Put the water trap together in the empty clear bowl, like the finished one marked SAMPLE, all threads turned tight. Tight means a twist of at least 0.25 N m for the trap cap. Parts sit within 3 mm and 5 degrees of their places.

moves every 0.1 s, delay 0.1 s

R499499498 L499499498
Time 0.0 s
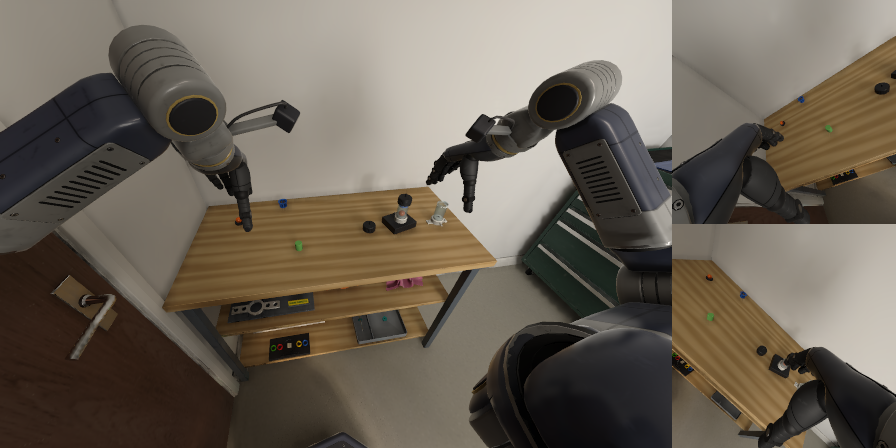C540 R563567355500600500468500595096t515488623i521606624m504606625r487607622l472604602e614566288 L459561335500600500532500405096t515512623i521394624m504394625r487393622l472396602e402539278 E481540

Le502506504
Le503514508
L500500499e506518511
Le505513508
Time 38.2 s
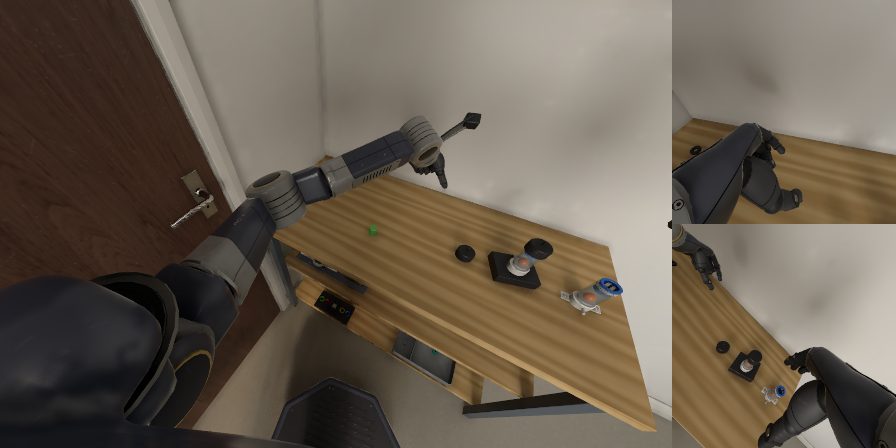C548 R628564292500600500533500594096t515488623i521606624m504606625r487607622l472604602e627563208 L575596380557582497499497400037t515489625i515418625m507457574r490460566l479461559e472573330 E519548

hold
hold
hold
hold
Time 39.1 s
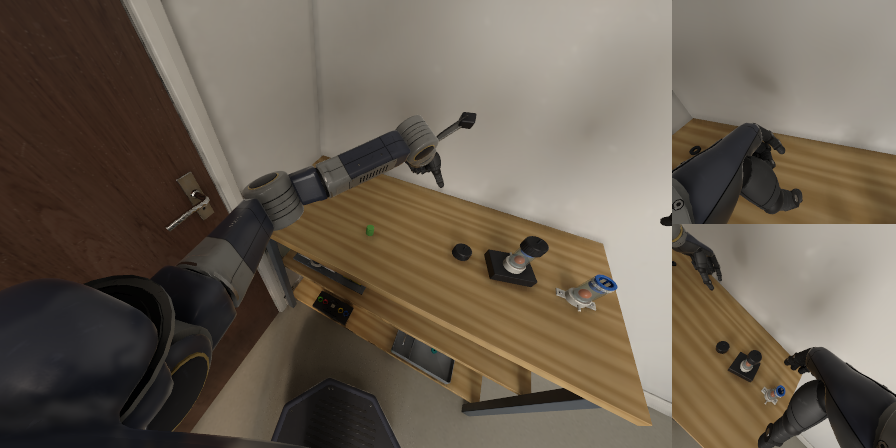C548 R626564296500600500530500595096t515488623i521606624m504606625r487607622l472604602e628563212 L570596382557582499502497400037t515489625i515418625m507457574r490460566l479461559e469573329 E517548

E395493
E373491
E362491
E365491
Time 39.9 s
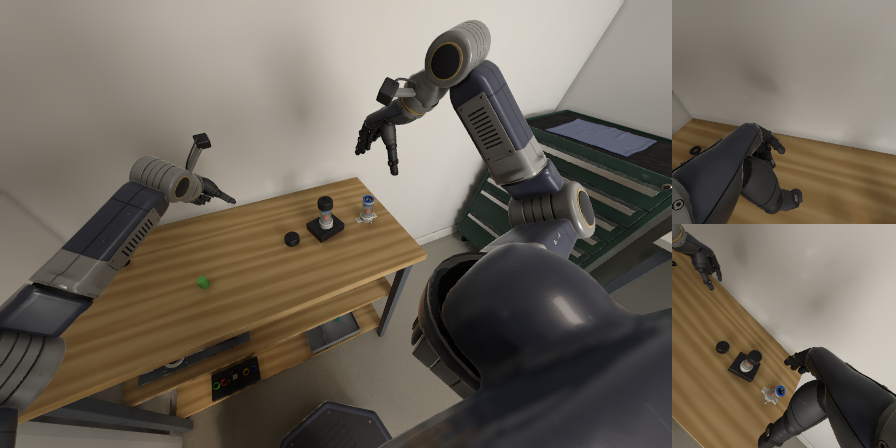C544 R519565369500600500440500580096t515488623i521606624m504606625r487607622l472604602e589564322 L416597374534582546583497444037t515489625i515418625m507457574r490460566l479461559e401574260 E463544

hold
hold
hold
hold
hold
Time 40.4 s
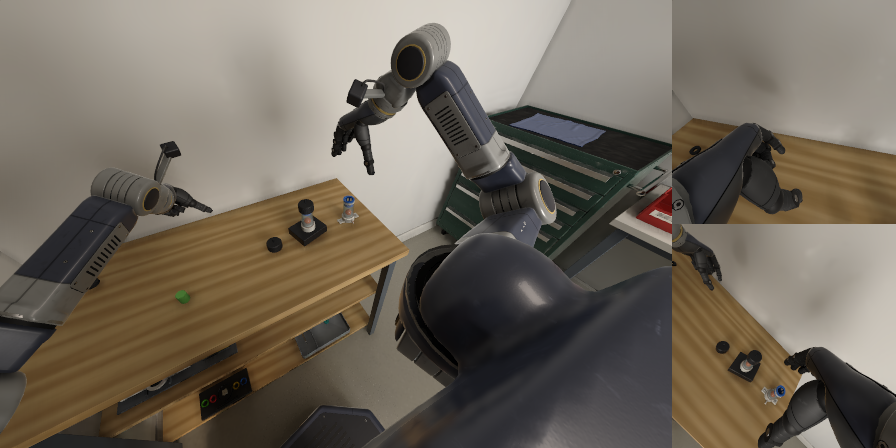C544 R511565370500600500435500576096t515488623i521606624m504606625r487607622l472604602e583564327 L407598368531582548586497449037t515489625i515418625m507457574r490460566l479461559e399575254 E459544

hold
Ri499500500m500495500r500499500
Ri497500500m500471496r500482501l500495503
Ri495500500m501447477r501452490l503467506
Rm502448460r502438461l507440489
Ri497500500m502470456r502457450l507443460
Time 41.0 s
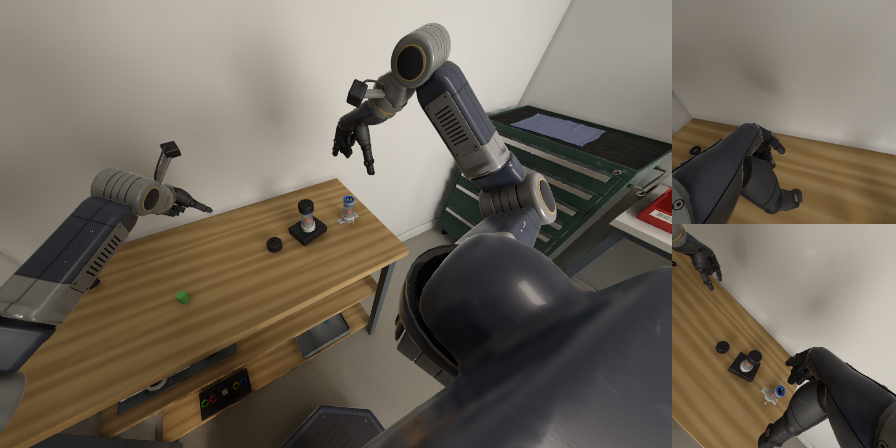C544 R511565370500600500435500576081t515488623i517605624m505562612r488570617l474582609e583564327 L407598368531582548586497449037t515489625i515418625m507457574r490460566l479461559e399575254 E459544

Rm501490472l502472455
Rm500499489r501498481
Rm500499497l500502489
Rt500503501i500493502r500500495
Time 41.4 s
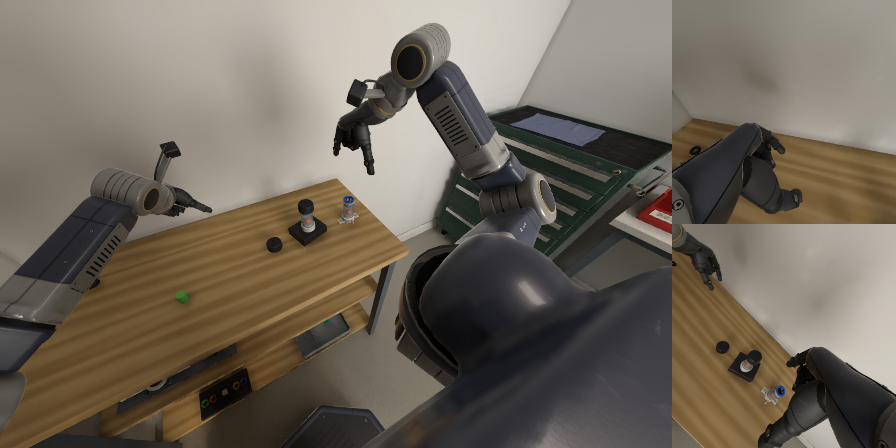C544 R511565370500600500435500576072t515488623i515605624m506544575r490540569l478539563e583564327 L407598368531582548586497449037t515489625i515418625m507457574r490460566l479461559e399575254 E459544

R498500497t500511501i500484501 L499498497
R495502496t500511501i500485501 L498496496
R489506495499500501500t500512500i500490499 L493491493
R481510492498500502500t500511500i500488500 L489485489
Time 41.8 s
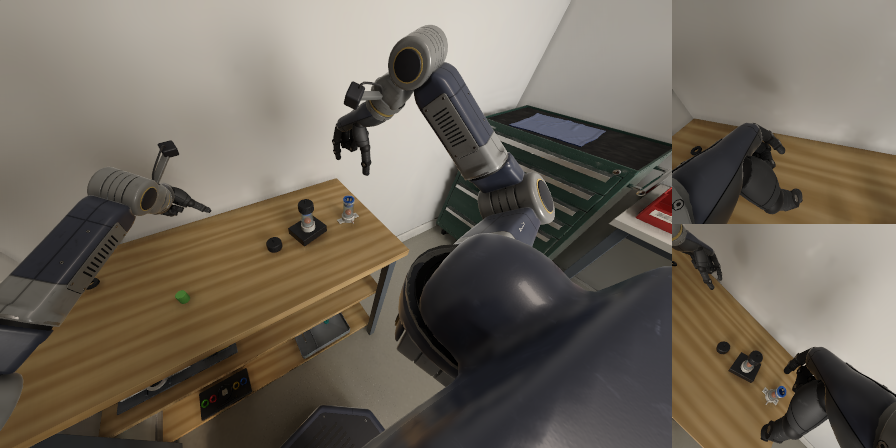C544 R509566370500600500435500576053t515499624i515589625m506543575r490540566l478539560e582564328 L407597367531582548586497449037t515489625i515418625m507457574r490460566l479461559e399574254 E459544

R472516489497500503500t500513500i500487500 L483478484
R465520486497501504500t500513500i500493500 L480473482
R461522485497501505500t500511500i500495500e485513510 L482476483
R459524484497500505500t500505500i500493500m500500499r500500499l501500499e483512510 L486481486
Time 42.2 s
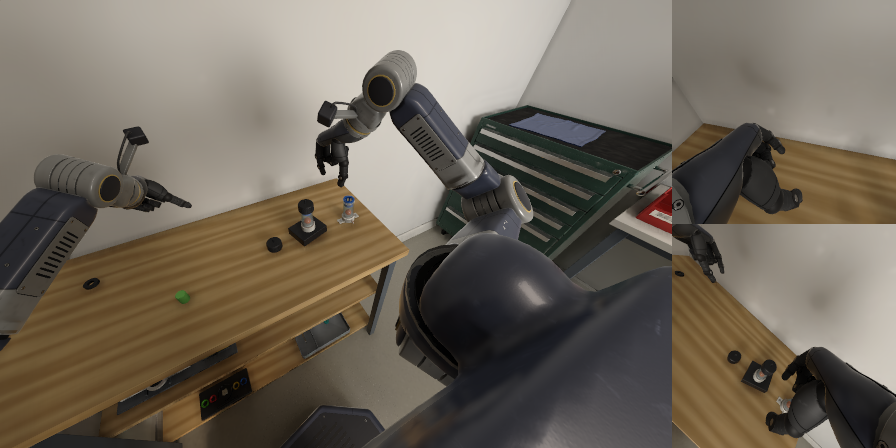C544 R496574365495600495435500576032t515514624i515577625m506543575r490540566l478539560e578568331 L399587361531582548586497449037t515489625i515418625m507457574r490460566l479461559e395572249 E459544

R459524484496500505500t500499500i500498500r501500500e480513511 L492487491
R458524485496500505500t500501500i500497500r501500500e479513511 L496493495
R458524485496500505500t500502500i500502500m500500501r500500501
R459524484497501505500r499500500
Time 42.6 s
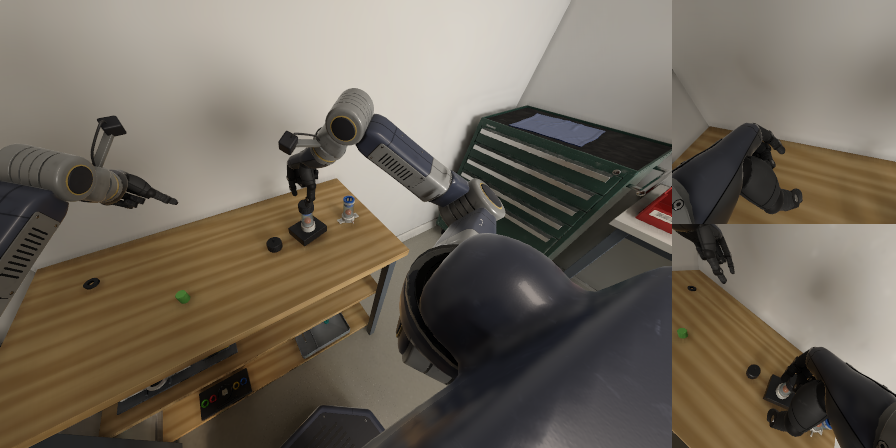C544 R477585359488599489435500576027t515516624i515573625m506543574r491540566l479539559e570574336 L396583358531582548586497449037t515489625i515418625m507457574r490460566l479461559e393570247 E459544

R459524484497501505500 L500499498
R459524484496500505500
R459524484496500505500e473514506
R459524485497501505500e473512505
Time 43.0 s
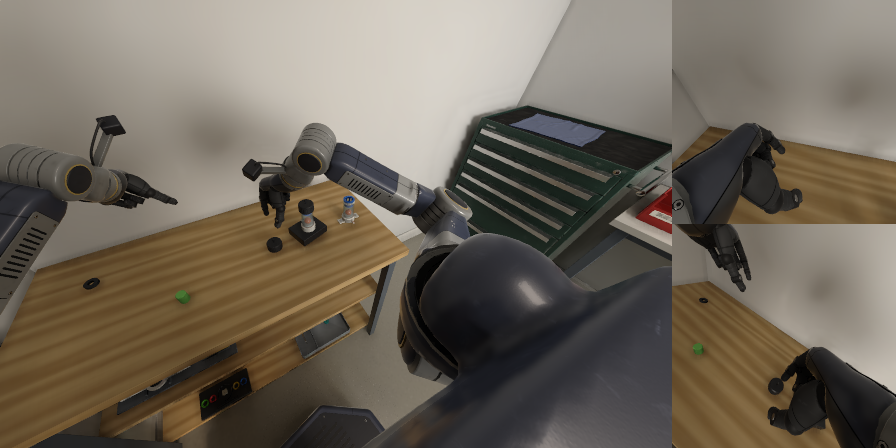C544 R459596352481597483436501577026t515518624i515575625m506543575r490540566l479539559e558581339 L396583358531582548586497449037t515489625i515418625m507457574r490460566l479461559e393570247 E459544

R459524485497501505500
R459524484497500505500
R459525484496500505500
R459525485496501505500e470515498
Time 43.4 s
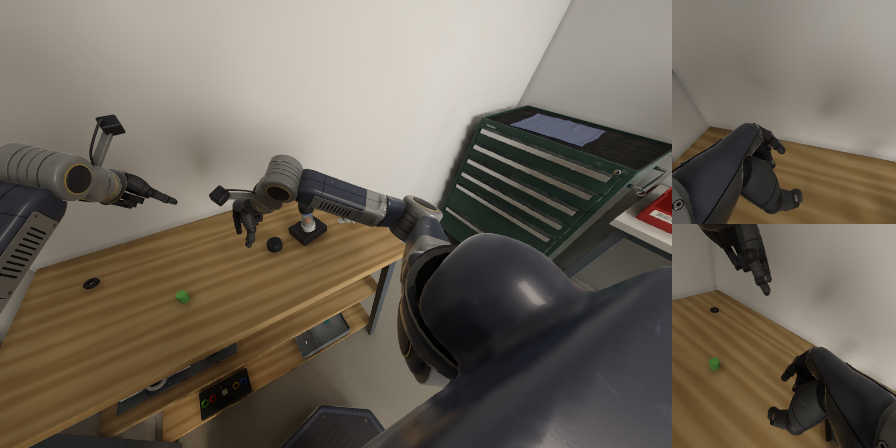C544 R440607346474594478436500577026t515518624i515575625m506543575r490540566l479539559e546587341 L396582358531582548586497449037t515489625i515418625m507457574r490460566l479461559e393569247 E459544

R459524485497501505500e470513497
R459524485497501505500e470513495
R459524485497501505500e470514493
R459524485497500505500e470514491
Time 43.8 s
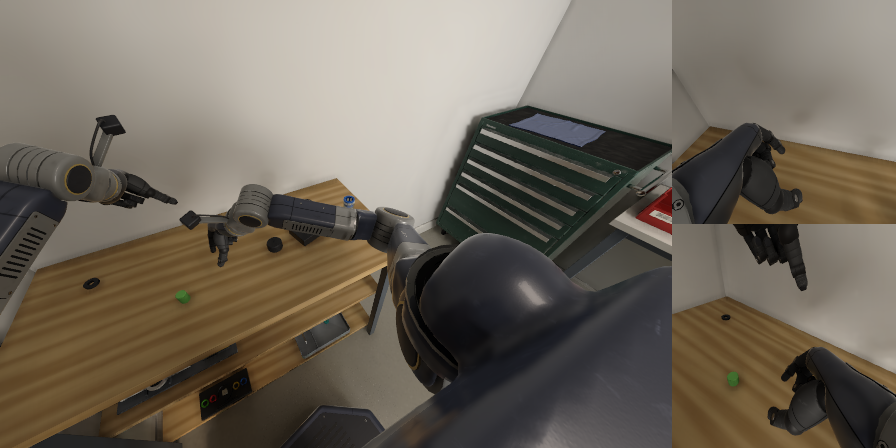C544 R422618339467590473437500578026t515518624i515575625m506543575r490540566l479539559e533593340 L396583358531582548586497449037t515489625i515418625m507457574r490460566l479461559e393570247 E459544

R460524485496500505500e471513490
R463522487497501505500e472510490
R469518489498501504500e477508491
R477513492498501503500e482506492
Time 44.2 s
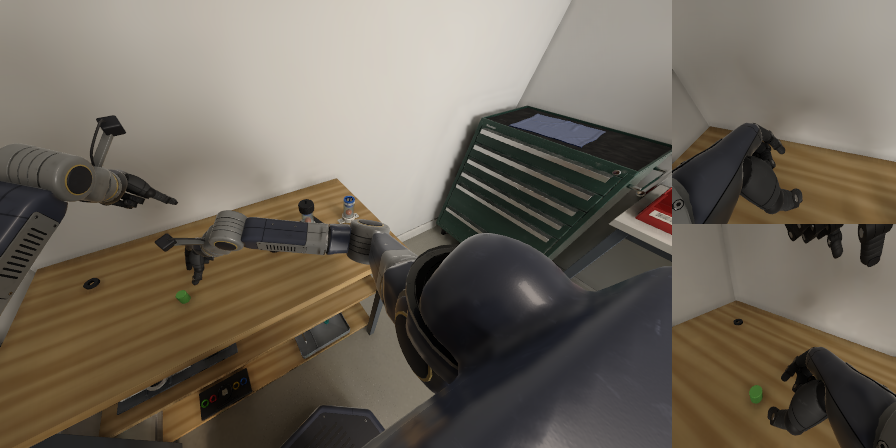C544 R404628333461587468437500578026t515518624i515575625m506543575r490540566l479539559e520598336 L396583358531582548586497449037t515489625i515418625m507457574r490460566l479461559e393570247 E459544

R486508495499501503500e489504495
R493504497
hold
R500499500
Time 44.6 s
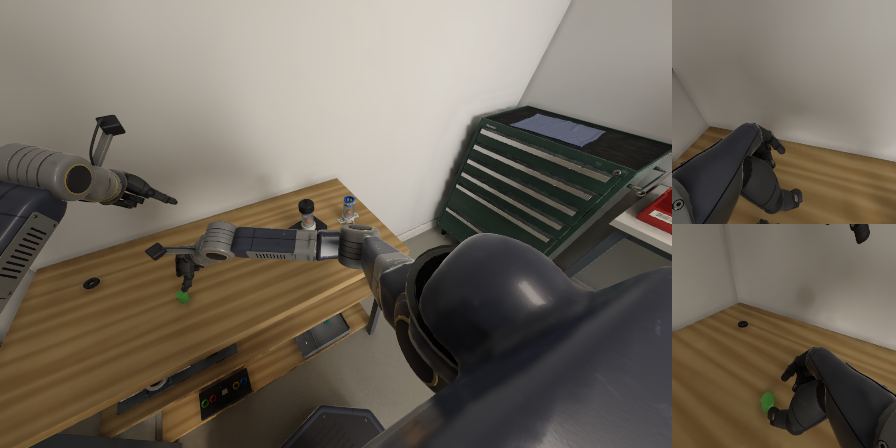C544 R398632331459585467437500578026t515518624i515575625m506543575r490540566l479539559e515600333 L396582358531582548586497449037t515489625i515418625m507457574r490460566l479461559e393569247 E459544

hold
R500499499499500500500
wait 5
R502499499
hold
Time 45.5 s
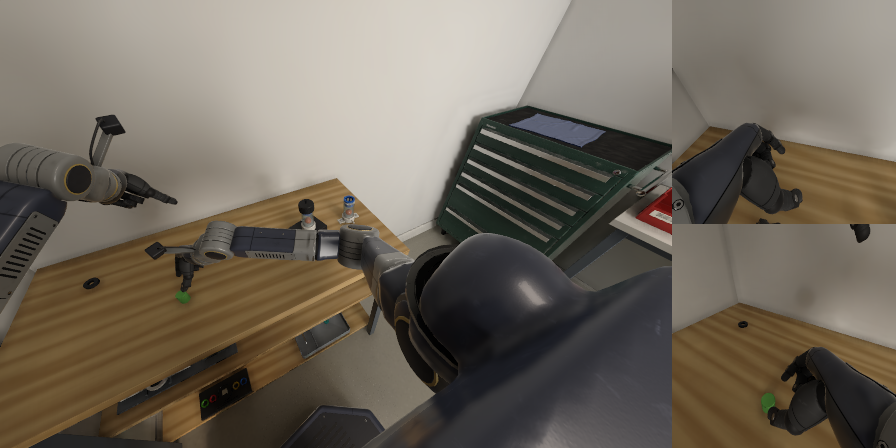C544 R398631331459585466438500578026t515518624i515575625m506543575r490540566l479539559e515600333 L396582358531582548586497449037t515489625i515418625m507457574r490460566l479461559e393569247 E459544

R501499499
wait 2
R500501498
R499503498
R497508496501500500500
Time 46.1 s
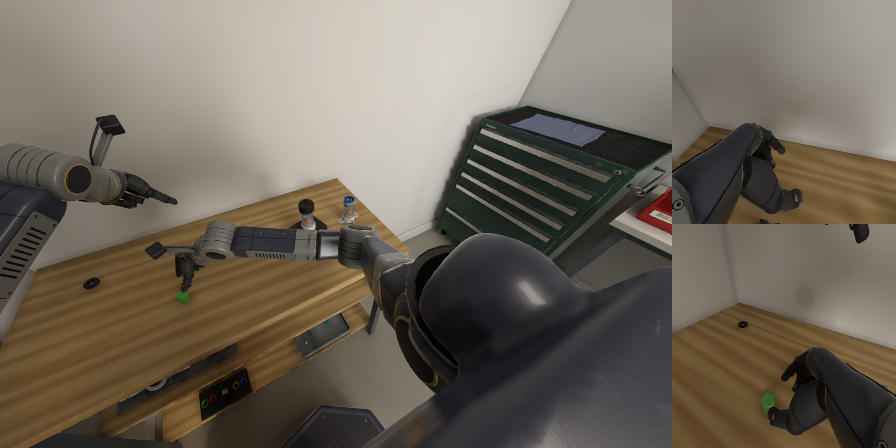C544 R398631331459585466438500578026t515518624i515575625m506543575r490540566l479539559e515600333 L396582358531582548586497449037t515489625i515418625m507457574r490460566l479461559e393569247 E459544

R495513495
R493517494
R493518494
R495515495
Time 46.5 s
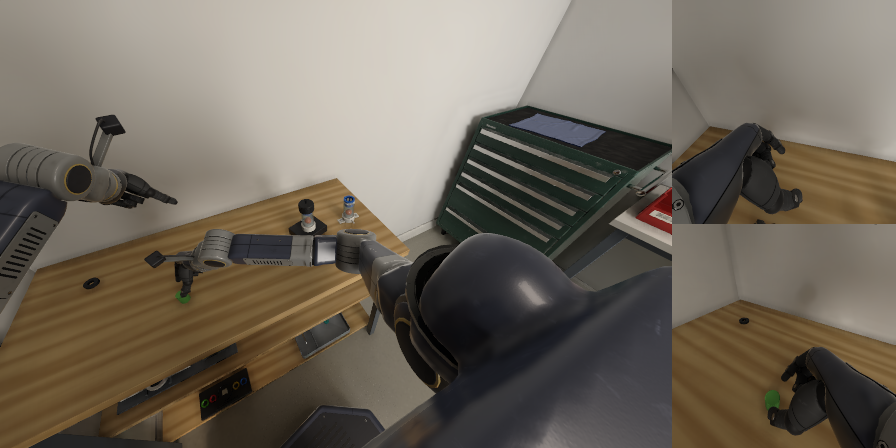C544 R396637330459585467437500578026t515518624i515575625m506543575r490540566l479539559e513602331 L396582358531582548586497449037t515489625i515418625m507457574r490460566l479461559e393569247 E459544

R497512496t500504500i500496500
R498507498t500505500i500495500 L502499499
R500503499t500505500
Rt500505500i500495500
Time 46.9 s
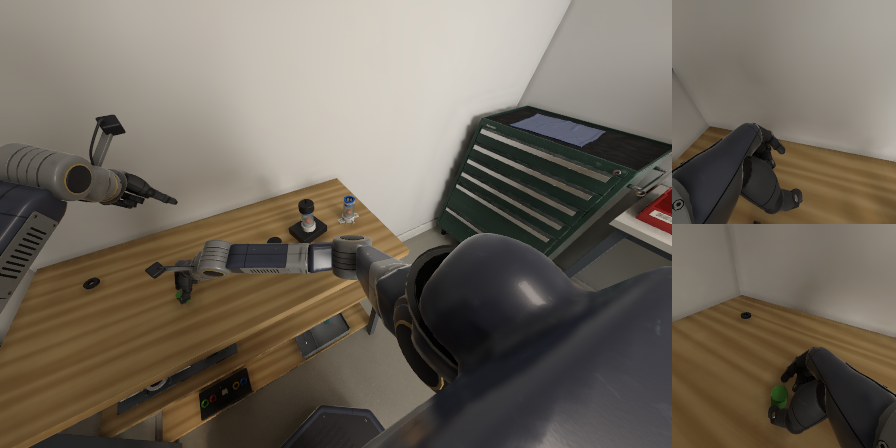C544 R394643328459585467437500578022t515521625i516572625m506543575r490540566l479539559e511604329 L396582358531582548586497449037t515489625i515418625m507457574r490460566l479461559e393569247 E459544

Rt500504500i500495500
Rt500504500i500495500
Rt500505500i500495500
Rt500505500i500495500
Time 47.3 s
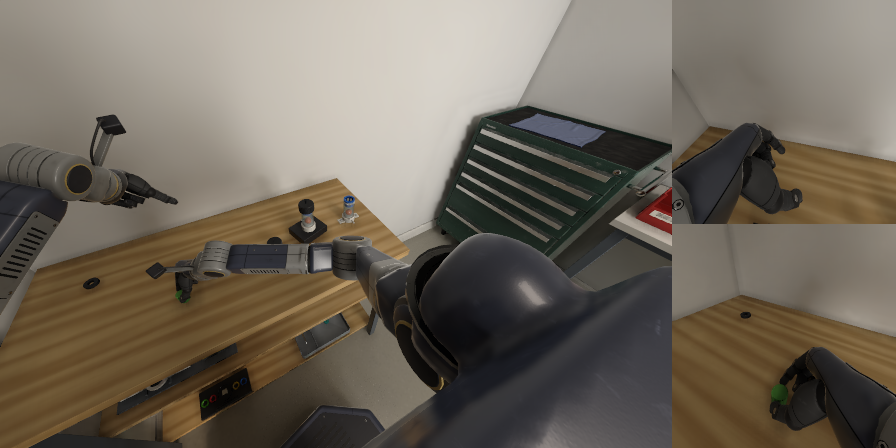C544 R394643328459585467438500578014t516526625i516567626m506543575r490540566l479539559e511604329 L396582358531582548586497449037t515489625i515418625m507457574r490460566l479461559e393569247 E459544

Rt500503499i500496499m500500499
Rt500507498i501492498m500500498r500500498l500500499
Rt501512496i502488496m500500497r500500497l500500497
Rt501513496i502488496m500500497r500500497
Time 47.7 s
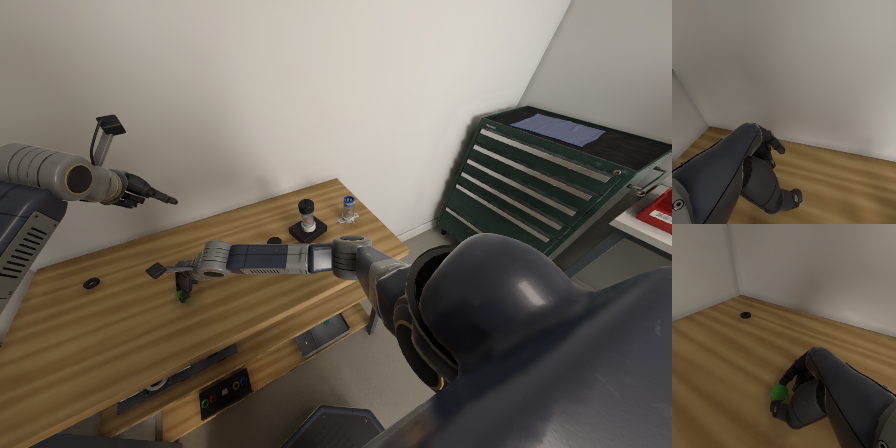C544 R394643328459585467438500578012t515527625i516565626m506543574r490540566l479539559e511604329 L396582358531582548586497449037t515489625i515418625m507457574r490460566l479461559e393569247 E459544

Rt501514496i501486496m500500497r500500497l501500497
Ri501487496m500500497r500500497
Rm500500497r500500497l501501498
R500499499m500500497r500500497l500500498
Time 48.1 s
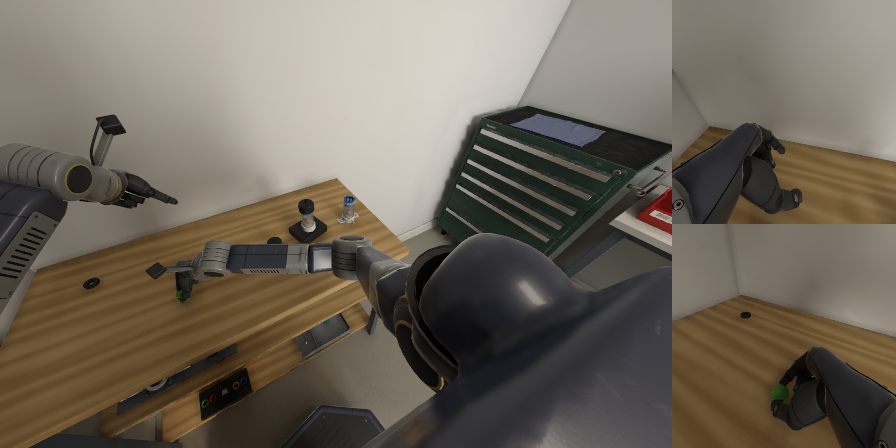C544 R394643328459585467438500578011t515528624i515564625m506543570r490540562l479539555e511604329 L396582358531582548586497449037t515489625i515418625m507457574r490460566l479461559e393569247 E459544

R500497499
R501494499m500500497r500501497l500500498
R505486500e502493505
R510479502500502500500m500500497l500501498e507493507
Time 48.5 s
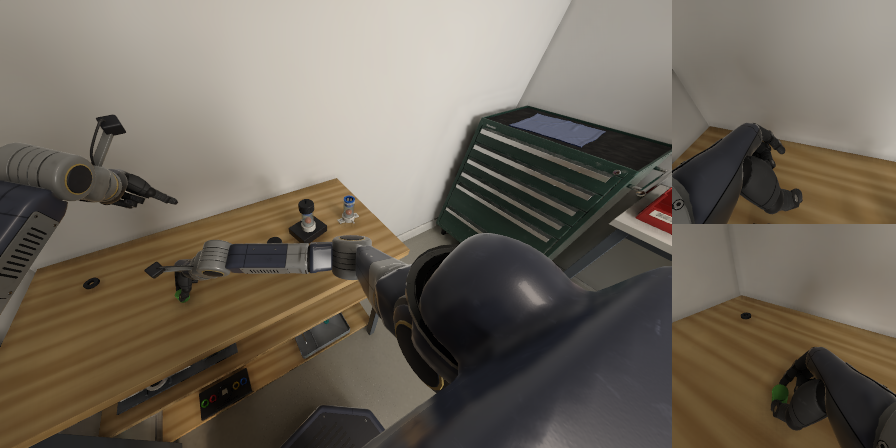C544 R394642328459585467438500578011t515528624i515564625m506544567r490540559l479540553e511604329 L396582358531582548586497449037t515489625i515418625m507457574r490460566l479461559e393569247 E459544

R523480507500506500500e518500506
R537484511500510500500m500501498r500501499l500501499e530508503
R546486514500512500500e536511501
R549487515500512500500e538511498
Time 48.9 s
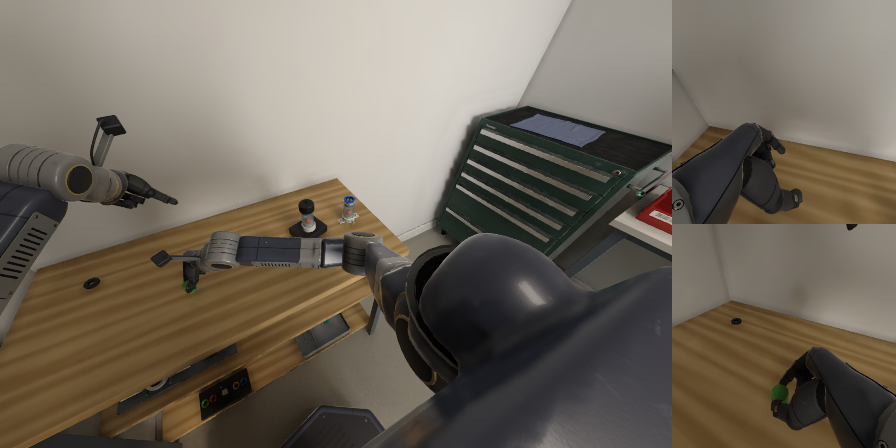C544 R404634331456585471445500583011t515528624i515564625m506544564r490541557l478541551e519604331 L396583358531582548586497449037t515489625i515418625m507457574r490460566l479461559e393570247 E459544

R550488515500512500500t501513497r499502499l500501500e537510495
R549488515500513500500e535509493
R549488515500513499500e533508492 L500500499
R549488515500513499500e532507491
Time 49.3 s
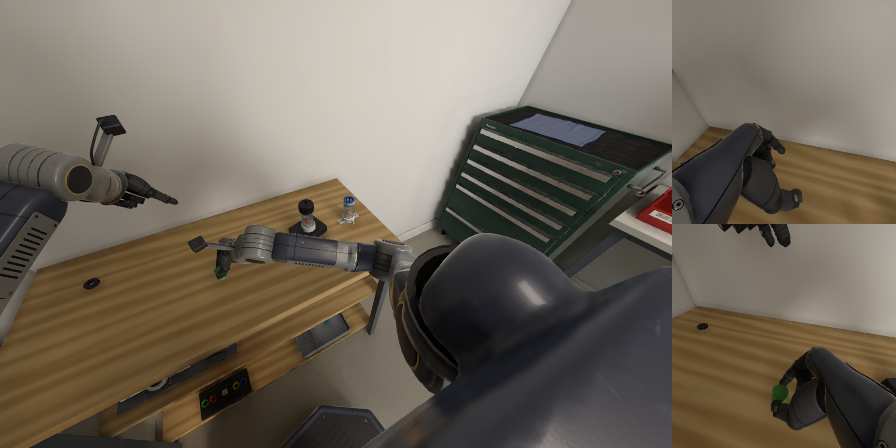C544 R424628339450584480462499592011t515528624i515564625m506545563r490543556l478542551e536609329 L396582358531582548586497449037t515489625i515418625m507457574r490460566l479461559e393570247 E459544

R549488515500513499500e532506489
R548489516500513499500e530504488
R547490518500512499500e529503487
R547490520500512500500e528503486
